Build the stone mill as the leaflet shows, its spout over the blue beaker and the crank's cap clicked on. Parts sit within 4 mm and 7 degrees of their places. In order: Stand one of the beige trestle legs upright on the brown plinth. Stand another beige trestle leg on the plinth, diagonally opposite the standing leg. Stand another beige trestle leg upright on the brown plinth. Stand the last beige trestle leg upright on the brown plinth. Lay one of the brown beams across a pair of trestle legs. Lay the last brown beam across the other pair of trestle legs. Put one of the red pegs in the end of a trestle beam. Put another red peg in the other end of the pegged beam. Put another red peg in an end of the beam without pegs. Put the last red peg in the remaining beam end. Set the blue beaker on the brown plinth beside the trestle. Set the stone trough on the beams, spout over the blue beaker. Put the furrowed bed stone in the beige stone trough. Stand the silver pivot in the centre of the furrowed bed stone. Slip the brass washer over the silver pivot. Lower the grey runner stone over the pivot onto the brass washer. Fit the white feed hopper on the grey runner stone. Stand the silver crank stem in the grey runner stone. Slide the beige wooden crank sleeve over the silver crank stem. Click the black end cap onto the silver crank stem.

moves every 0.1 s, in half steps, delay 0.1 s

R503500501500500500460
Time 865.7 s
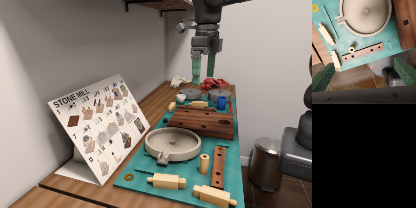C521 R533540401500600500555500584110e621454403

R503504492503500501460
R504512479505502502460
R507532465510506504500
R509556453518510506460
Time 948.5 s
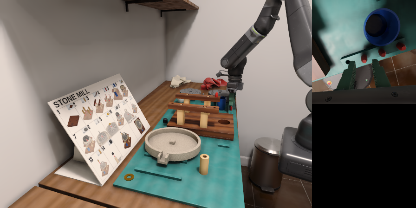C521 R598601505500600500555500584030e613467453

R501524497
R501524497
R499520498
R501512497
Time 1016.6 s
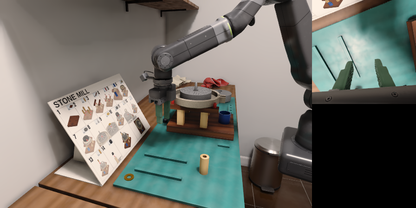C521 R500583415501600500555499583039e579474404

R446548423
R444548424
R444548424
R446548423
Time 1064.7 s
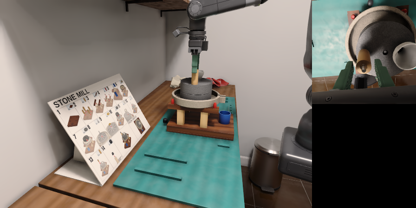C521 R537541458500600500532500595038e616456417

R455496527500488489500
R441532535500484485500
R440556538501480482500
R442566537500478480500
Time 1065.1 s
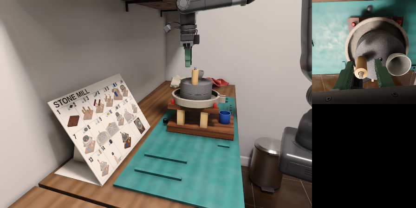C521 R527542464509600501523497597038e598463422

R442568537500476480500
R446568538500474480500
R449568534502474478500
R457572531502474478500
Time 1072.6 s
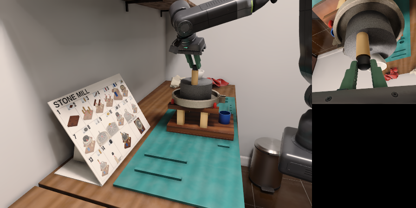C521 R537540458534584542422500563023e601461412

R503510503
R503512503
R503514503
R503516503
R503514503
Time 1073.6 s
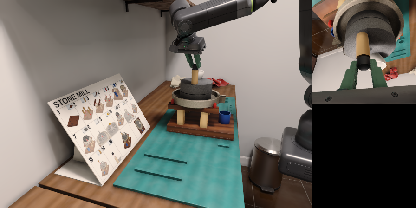C521 R537539459534584542422500563023e601461412

R504472498
R502482499
hold
hold
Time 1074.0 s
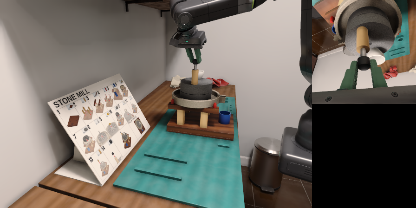C521 R537534458534584542422500563023e603460412

hold
R502494499
R502490499
R504490500
R504496500
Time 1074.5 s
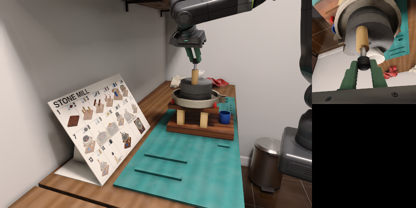C521 R537533458534584542422500563023e603460412

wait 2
R502498499
hold
R503506501
R504516500
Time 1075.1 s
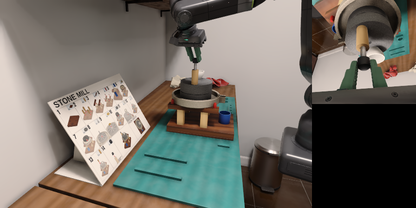C521 R537533458534584542422500563023e603460412

R504522500
R502520499
R502520499
R504518498500500500512
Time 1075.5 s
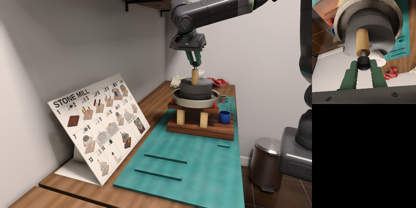C521 R537537459534584542422500563023e602460412

R504510500
hold
hold
hold
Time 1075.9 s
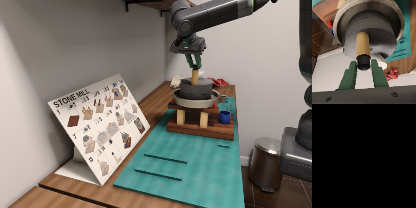C521 R537540459534584542422500563035e601460412

hold
R502494499
R502478499
R504456498
R510428498
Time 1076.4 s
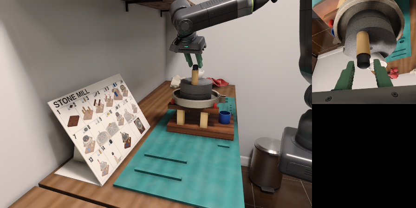C521 R537538458534584542422500563035e602460412

R521412493
R548418480
R573438467
R590462460
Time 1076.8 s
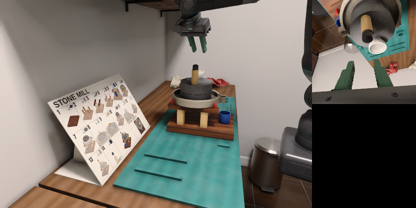C521 R542522456534584542422500563035e611457411

R588482461
R569492469
R548494480
R524498490
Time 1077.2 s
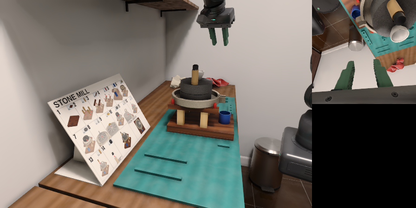C521 R560516448533584543422499563035e629453408

hold
R500500500
hold
hold
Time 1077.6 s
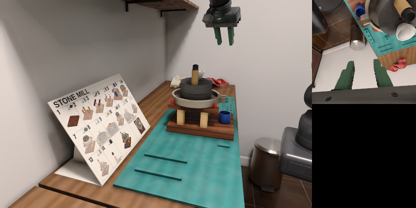C521 R563516447534584542422500563035e632452408

hold
hold
hold
hold
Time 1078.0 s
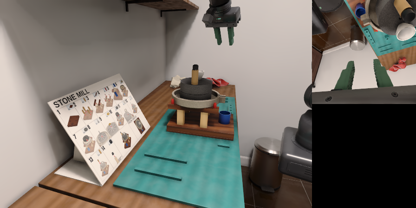C521 R562516447534584542422500563035e632452408

hold
hold
hold
hold
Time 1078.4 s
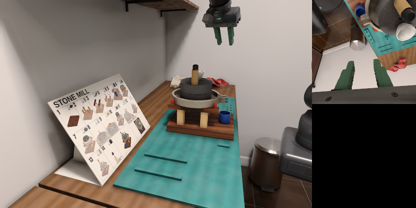C521 R562516447534584542422500563035e632452408

done
